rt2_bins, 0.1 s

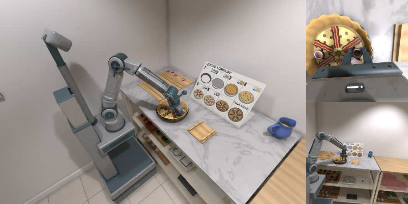R 435 -331 37, 30 0 -95, 0 -100 0, 32. Base. Camera -109 -882 820, 40 64 -65, 80 -60 -10

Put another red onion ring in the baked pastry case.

0 128 128 127 128 128 128 187 128 128 128
